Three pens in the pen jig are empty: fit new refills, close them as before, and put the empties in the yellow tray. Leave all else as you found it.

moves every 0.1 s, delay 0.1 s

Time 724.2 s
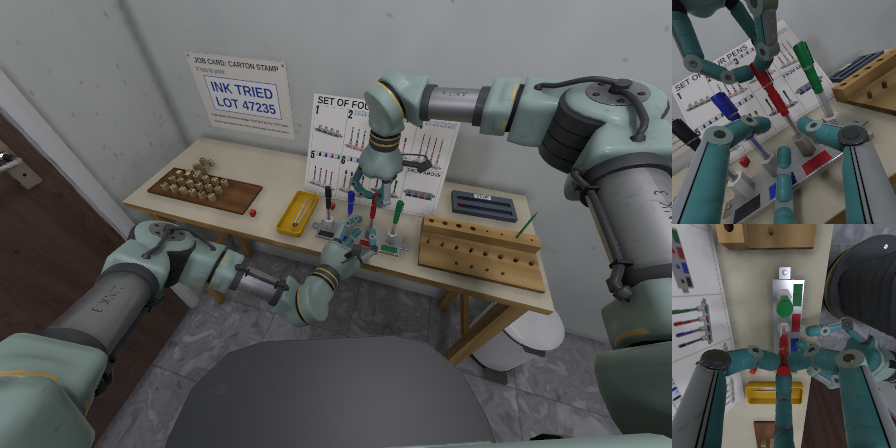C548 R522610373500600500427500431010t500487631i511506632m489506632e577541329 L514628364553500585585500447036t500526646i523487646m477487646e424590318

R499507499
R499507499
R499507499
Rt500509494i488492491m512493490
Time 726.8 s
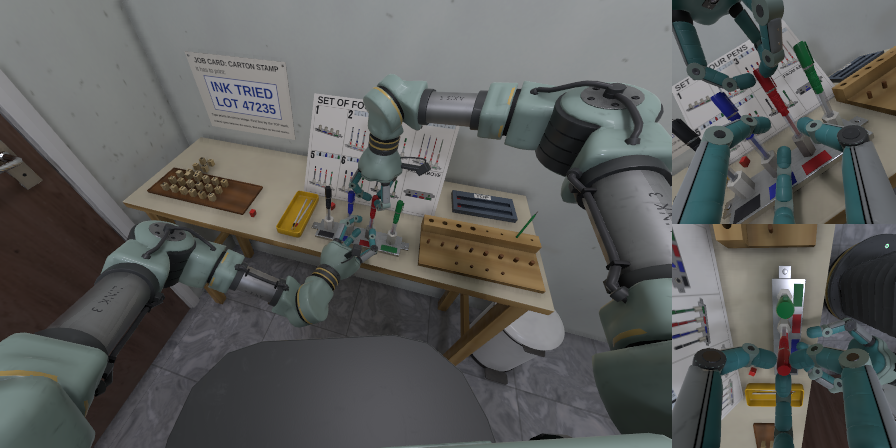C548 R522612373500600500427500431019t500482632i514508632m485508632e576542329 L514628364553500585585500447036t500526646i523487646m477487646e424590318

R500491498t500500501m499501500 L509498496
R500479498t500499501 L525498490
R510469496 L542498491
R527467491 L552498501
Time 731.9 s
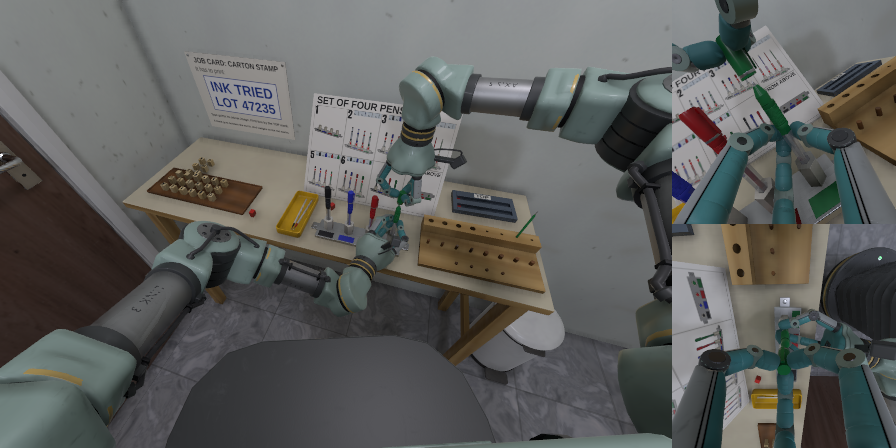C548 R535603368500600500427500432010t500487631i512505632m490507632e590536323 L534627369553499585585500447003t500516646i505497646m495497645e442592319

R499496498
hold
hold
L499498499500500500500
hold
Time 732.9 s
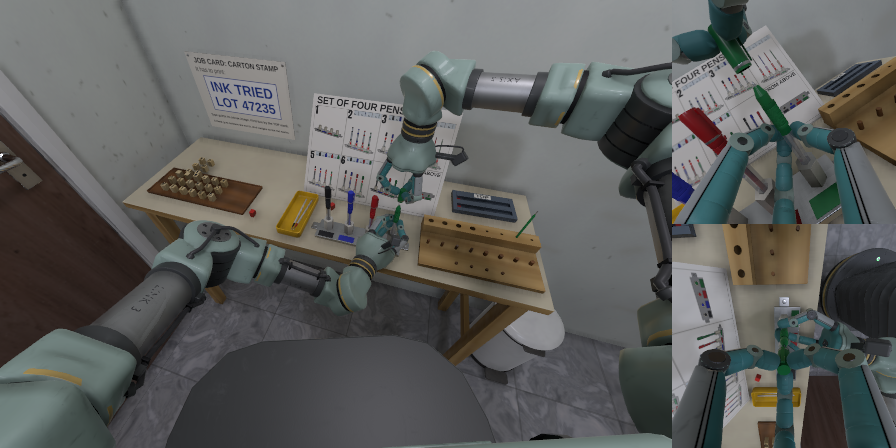C548 R536602368500600500427500432010t500486631i512506632m490507632e590535323 L534627369553499585585500447002t500515646i505497645m494497645e442592319

Li479513483m521512484
hold
R503498506500501500500 Lt500486492i484510486m516510486
R509498518500503500500 Lt500496497i500502495m501501495
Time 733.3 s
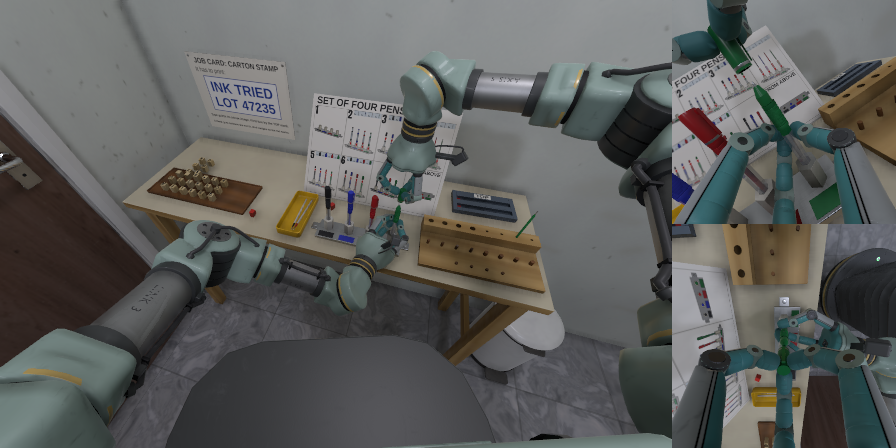C548 R536602368500600500427500432010t500486631i511507632m489505632e589535323 L534627370553499585585500447002t500515646i505498645m494497645e442592319

R517508532500506500500 Lt500507500i516492500m485492500
R522524542500508500500 Lt500510501i521490502m480490502
R522545540500509499500 Lt500511501
R517561531501510499500i488491490m515492488 Lt500505501i509495502m491495502
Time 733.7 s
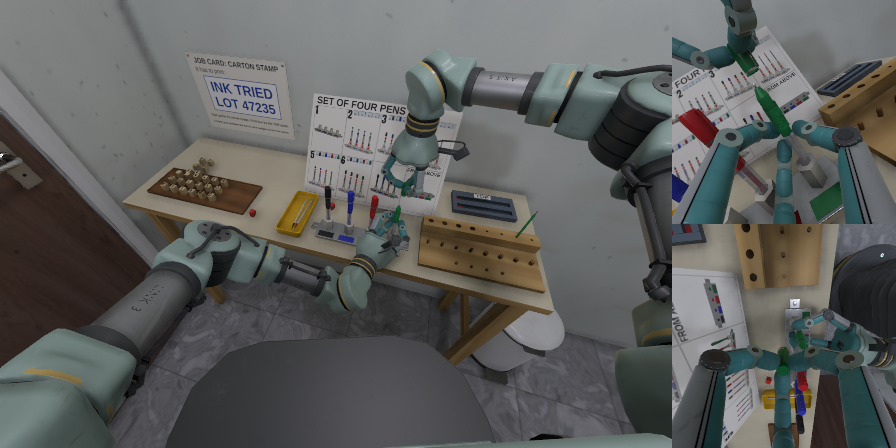C548 R541606378500600500423499436010t500486631i510507632m488505632e586540326 L534627369553499585585500447029t500523646i520490646m480490645e442592319

R511572519501509499500 Lm498498501
R506576509501508500500 Li500499500
R502569503 L495499491i499500500m501500500
R500557499501503500500 L489500480m501500500
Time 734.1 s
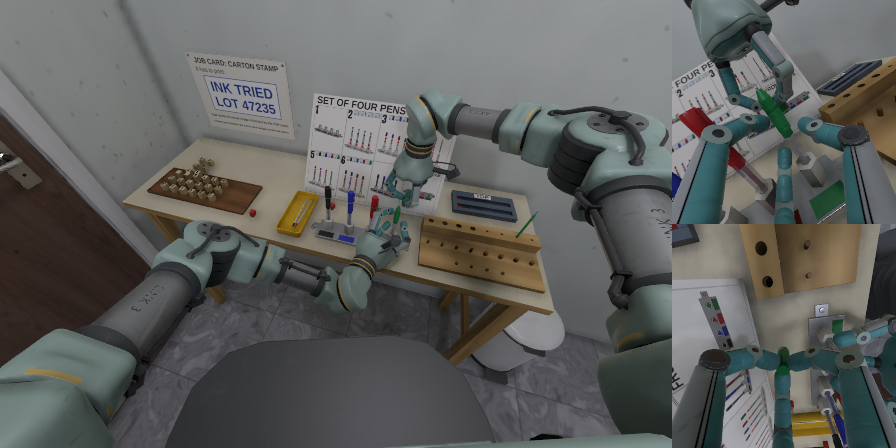C548 R545629385500600499417500444010t500486631i510507632m488505632e582555328 L534627369553499585585500447039t500526647i525487647m475487647e442592319

R499541499 L483501472i499500500m501500500
R499528498i488490490m516493488 L481500469i499500500m501500500
R499516498 L484499475i499500500m501500500
L490499484i499500500m501500500
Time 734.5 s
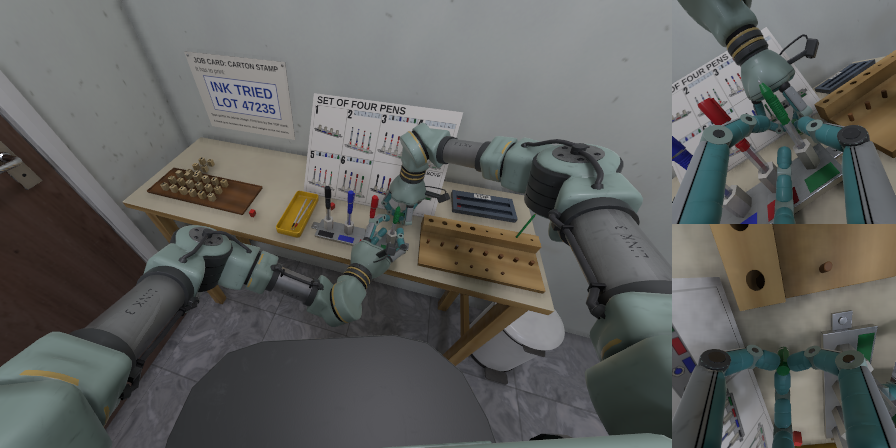C548 R544642385500600500416500445010t500486632i510507632m488505632e580562328 L530628362553500585585500447038t500526647i524487647m476487647e436595317

hold
hold
R500499499
hold
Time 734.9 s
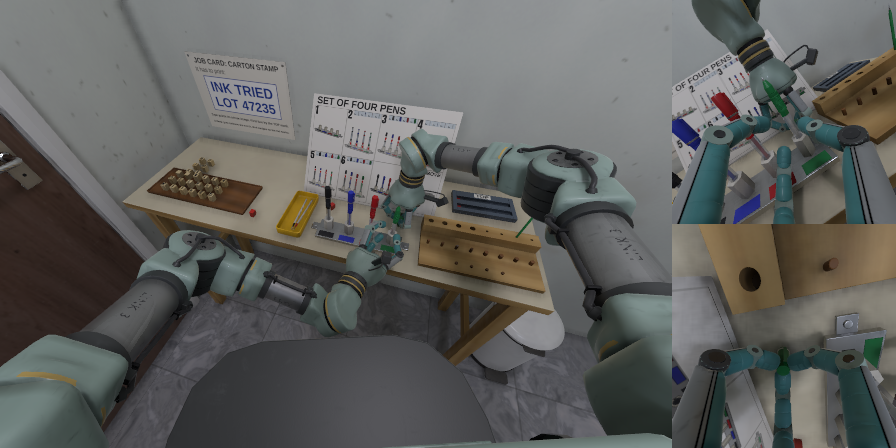C548 R545644385500600500416500445010t500486632i510507632m489505632e581563328 L528628359553499585585500447037t500526647i523487647m477487647e435595317

Ri489490490m515494488
Rt500505497i494495496m508497495
Rt500499500i499500500m500499500
Rt500498500i501501500m499501500
Rt500497500i502502500m498501500
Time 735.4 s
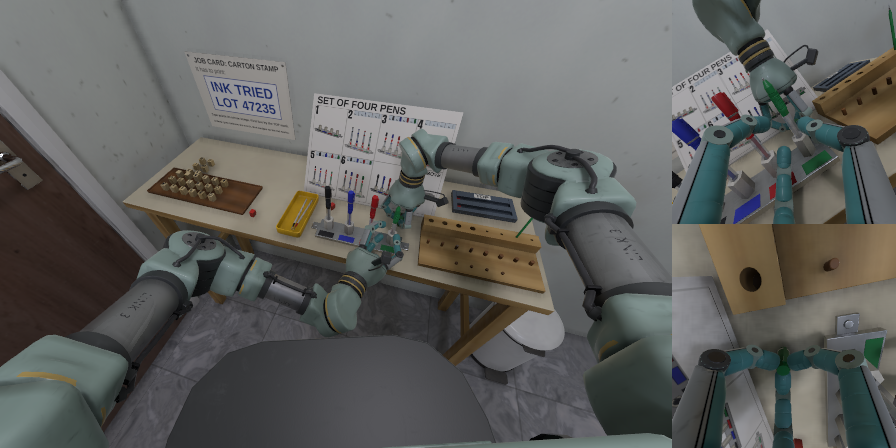C548 R545644385500600500416500445012t500485632i511507632m488505633e581563328 L528628359553499585585500447037t500526647i523487647m477487647e435595317

Rt500497500i503502500m498502500
Rt500498500m498501500
Rt500500499i502501500m498502500
Rt500501500
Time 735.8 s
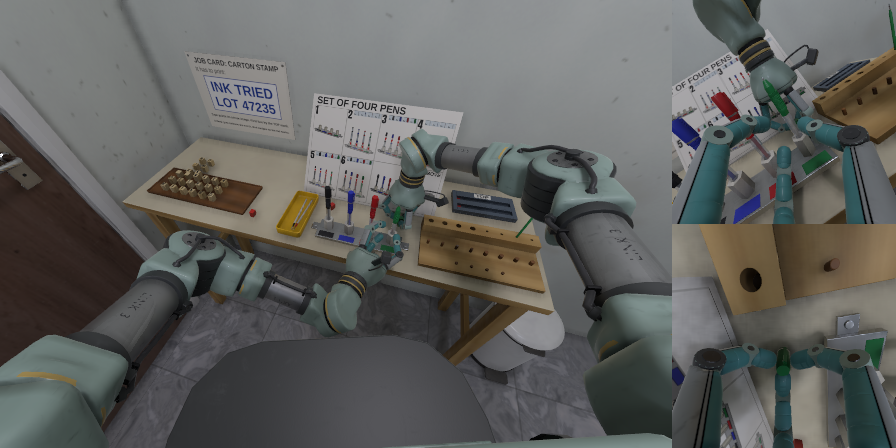C548 R545644385500600500416500445018t500482631i514509632m485507632e581563328 L528628359553499585585500447037t500526647i523487647m477487647e435595317

R499488498t500500501i501500500
R499472499t500500501i500499500m501500500
R499455498500506500500t500501500i498498499m503499499
R498443497500516500500t500505497i494496496m507497496
R496439494500529500500t500502499i497498498m503499498
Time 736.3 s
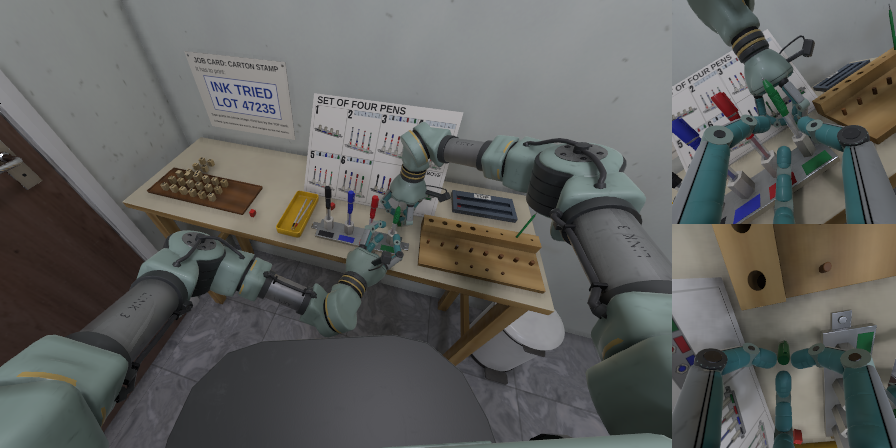C548 R545636385500600500415500448016t500483632i514508632m486507632e583556327 L528628359553499585585500447037t500526647i523487647m477487647e435595317

R494440489500542500500t500500501i501501501m499501501
R490445481500551500500i503502503
R486451473500556500500
R482458466500558500500
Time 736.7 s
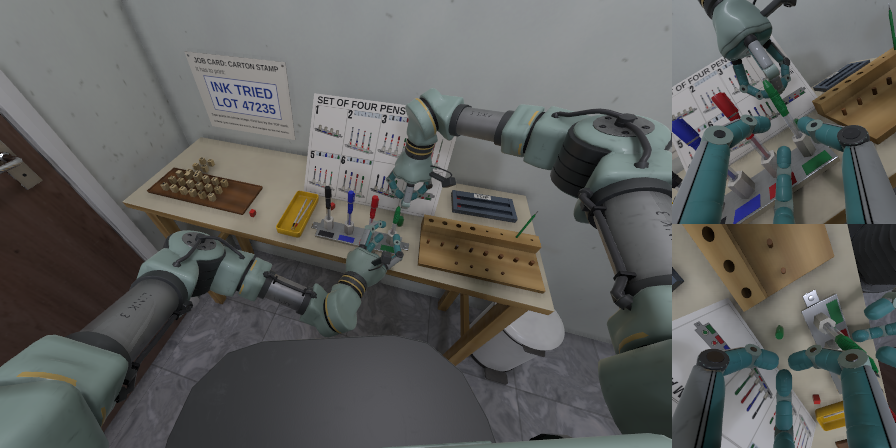C548 R543618382500600501401500489015t500485632i513508632m487508632e587547326 L528628359553499585585500447037t500526647i523487647m477487647e435595317

R479467460499558500500
R480482464500551500500
R485502472500539500500
R491516483500525500500
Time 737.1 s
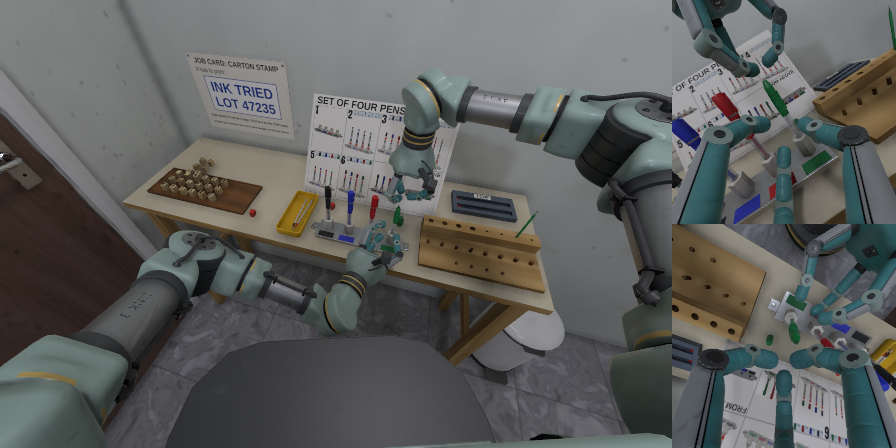C548 R537609371500600501411500546015t500484632i514508633m487508632e590544324 L528628359553499585585500447037t500526647i523487647m477487647e435595317

R496524492
R498520496
R499512498t500501500i499499500
R499504498500501500500t500505500i496497500m504498500
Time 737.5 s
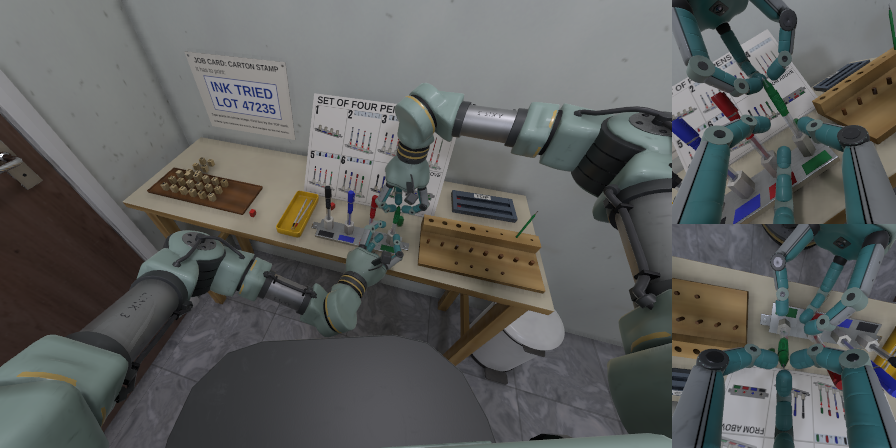C548 R536615368500600500420500560015t500484632i514508633m487508632e590549324 L528628359553499585585500447037t500526647i523487647m477487647e435595317

hold
Rt500505500i495497500m504498500
Rt500500499i499500499m500499500
Rt500506495i490495492m509495493
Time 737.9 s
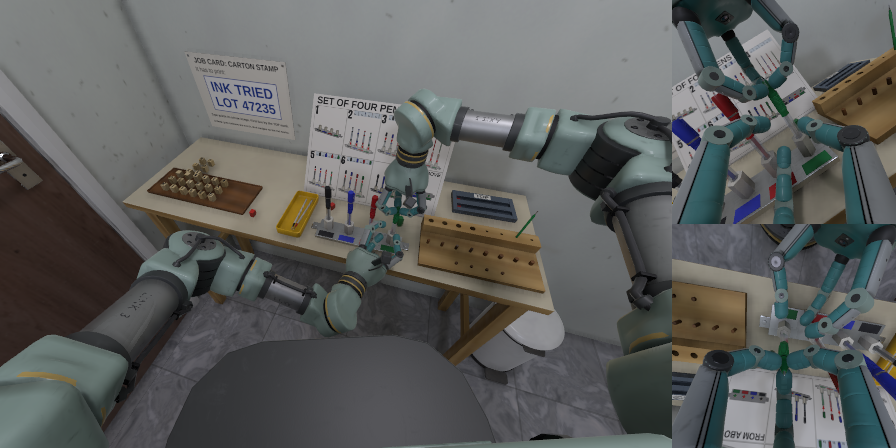C548 R536616368500600500420500560008t500489633i510506634m489507633e590549324 L528628359553499585585500447037t500526647i523487647m477487647e435595317

Rt500512490i483490484m517490485
Rt500516488i479488480m521488480
R499499499t500516488i480488481
hold
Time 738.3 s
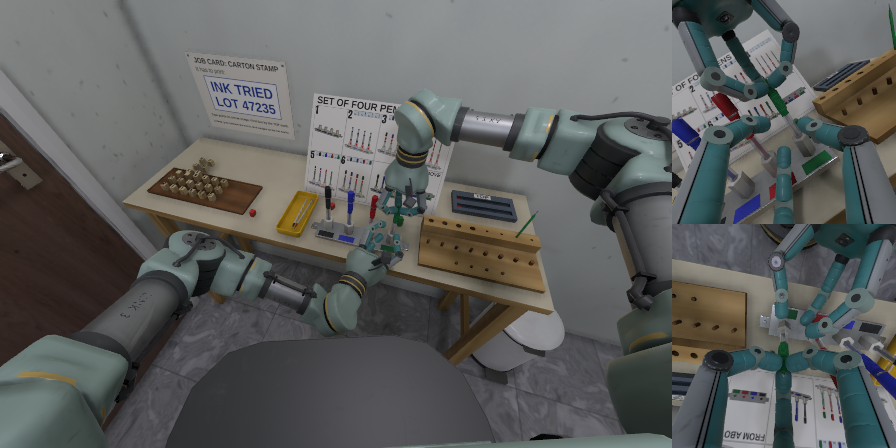C548 R536616368500600500420500560006t500489632i509506632m489506632e590549324 L528628359553499585585500447037t500526647i523487647m477487647e435595317

Ri481487481
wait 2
R499495499500496500500
R499492499500489500500
R499492499500468500500
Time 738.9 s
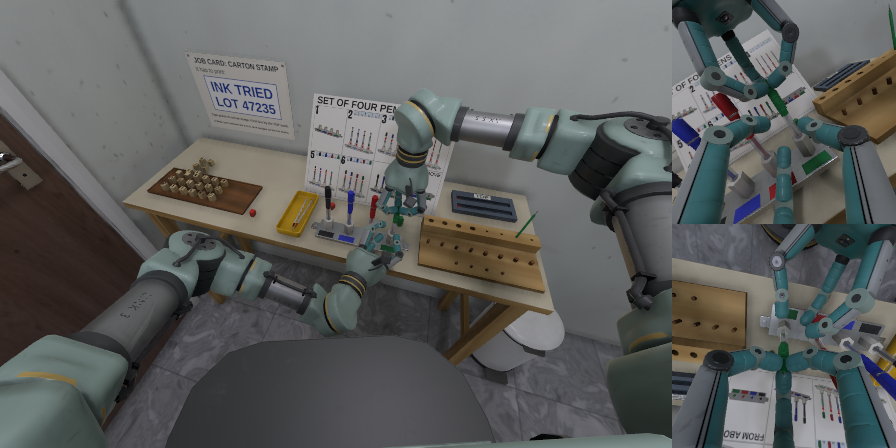C548 R536616368500600500418500557006t500489632i509506632m489506632e590549325 L528628359553499585585500447037t500526647i523487647m477487647e435595317

R499494499500446500500
R499497498500429500500
R499497499500421500500
R499497499500418500500
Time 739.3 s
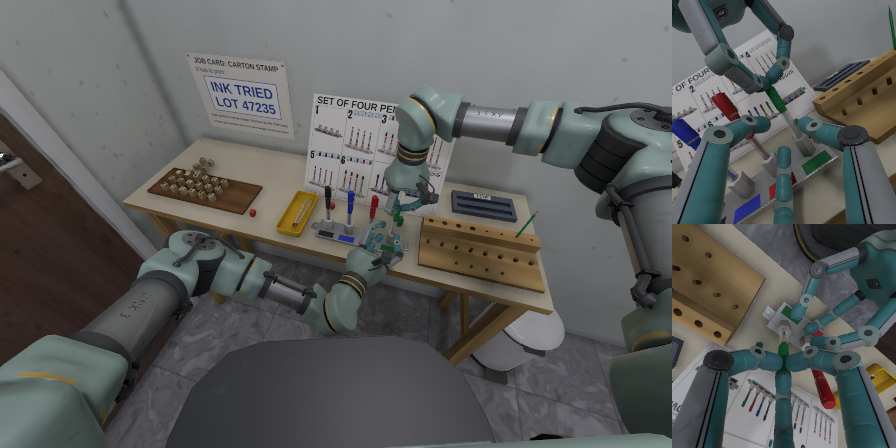C548 R536615368500600500400500497006t500489632i509506632m489505632e590546324 L528628359553499585585500447037t500526647i523487647m477487647e435595317

R499498499500417500500
R499498499500417500500
R499498499500417500500m522489479
R499498499500417499500
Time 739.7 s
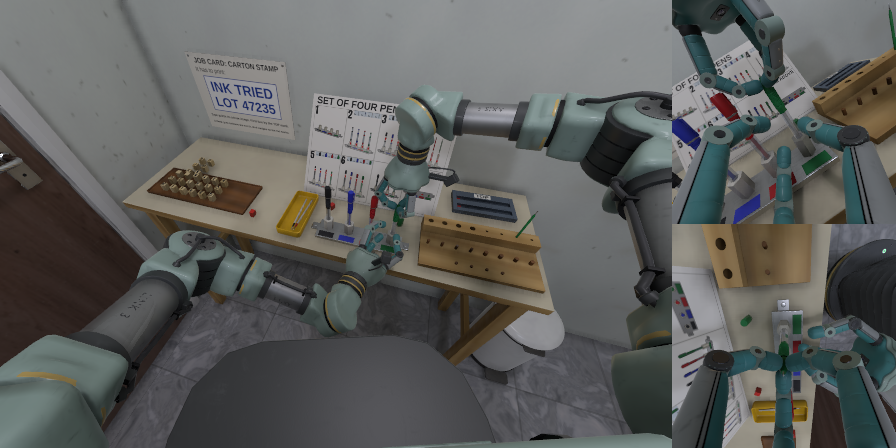C548 R536615368500600500440500420006t500489632i509506632m489506632e589542324 L528628359553499585585500447037t500526647i523487647m477487647e435595317

R499498499500417500500
R499498498500417500500
R499498498500417500500
R499498498500417500500
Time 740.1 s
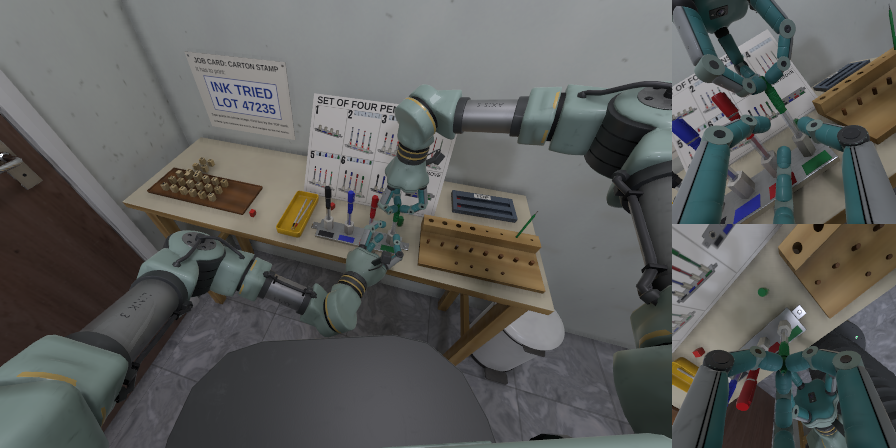C548 R536615368500600500525500403006t500489632i509506632m489506632e589539324 L528628359553499585585500447037t500526647i523487647m477487647e435595317

R499498499500417500500
R499498499500417500500i482486481
R499498499500417500500
R499498498500417500500
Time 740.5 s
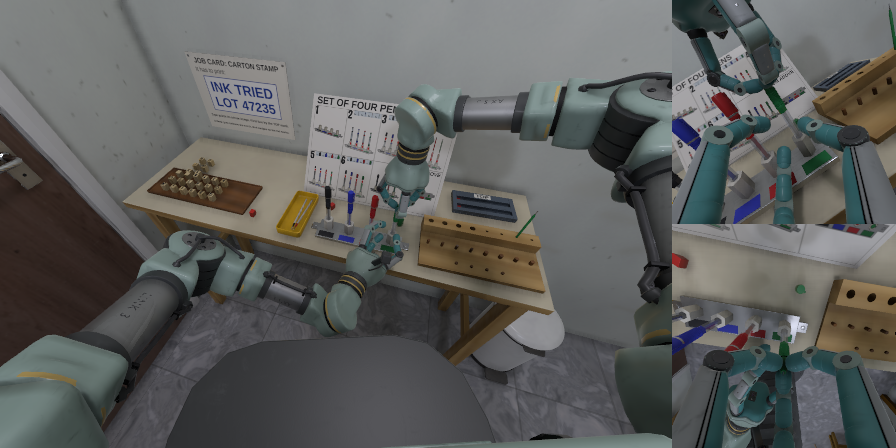C548 R536614368500600500591500459006t500489632i509506632m489506632e588537324 L528628359553499585585500447037t500526647i523487647m477487647e435595317

R499498498500417500500
R499498498500417500500
R499498499500417500500
R500498499500417500500
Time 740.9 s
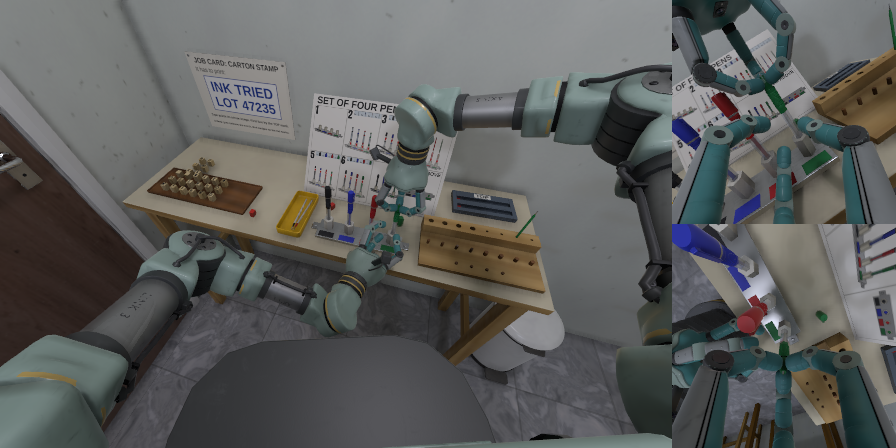C548 R536614368500600500589500545006t500489632i509506632m489506632e587535324 L528628359553499585585500447037t500526647i523487647m477487647e435595317

R500499499500419500500
R499502499500428500500
R499504499500442500500t500512491i486489487m518491485
R499504499500462500500t500504497i495496496m507497495
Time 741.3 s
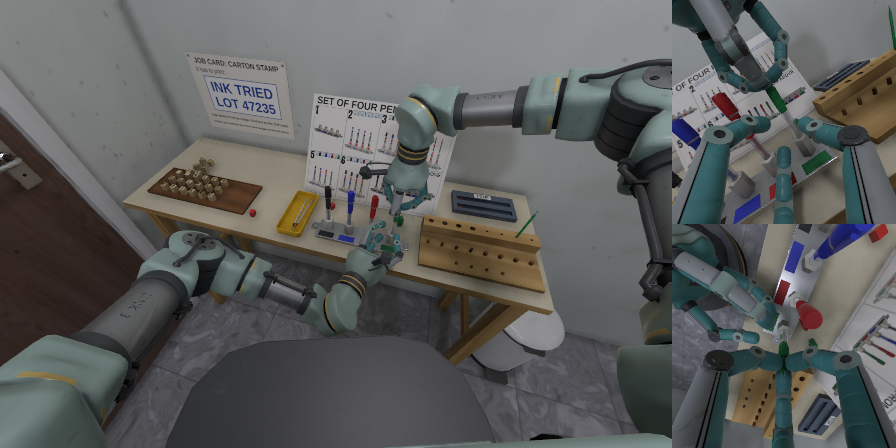C548 R536615368500600500530500595006t500489632i509506632m489506632e586533324 L528628359553499585585500447037t500526647i523487647m477487647e435595317

Rt500499500i501500500m499500500
Rt500498500i502501500m498501500
R499500498500497500500t500497500i503502500m497502500
hold
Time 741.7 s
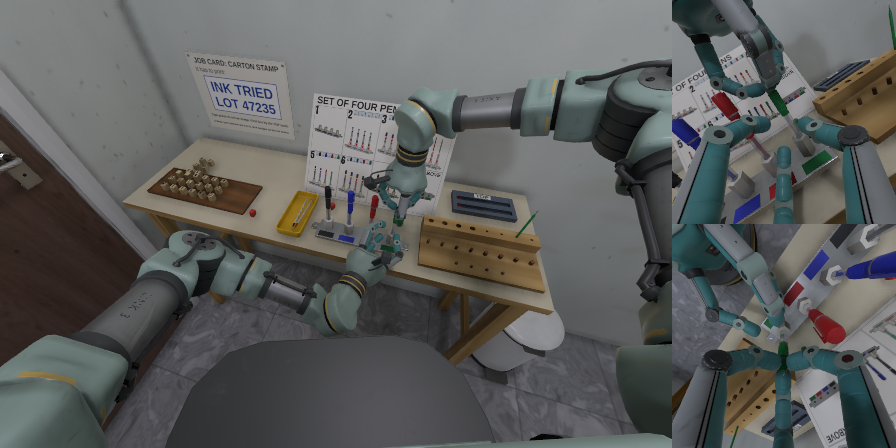C548 R536616369500600500513500599011t500487632i511507632m488506632e586534324 L528628359553499585585500447037t500526647i523487647m477487647e435595317

R499498498501502500500i501501500m499501500
R500493499501514500500t500499500i501501500
R500487499500529500500i501500500
R500487499500549500500
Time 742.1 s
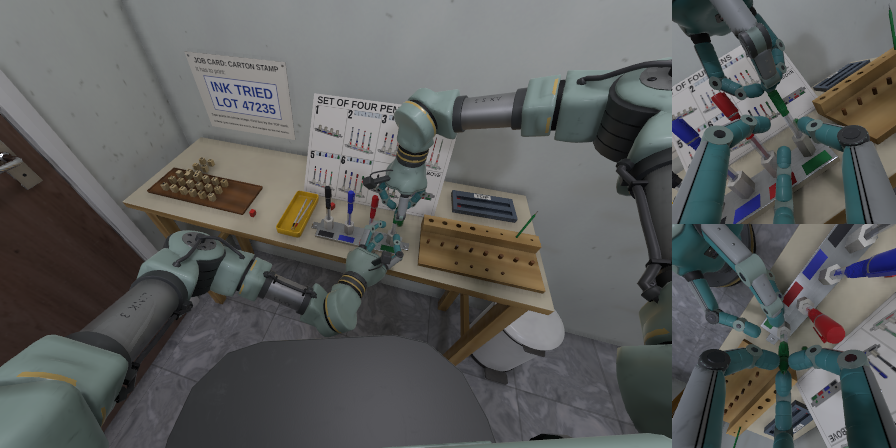C548 R536615368500600500523500597014t500485632i512508632m487507632e586533324 L528628359553499585585500447037t500526647i523487647m477487647e435595317

R499491499500565500500
R499496499500575500500e498501501
R499498499500580500500e497503502
R499498499500582500500
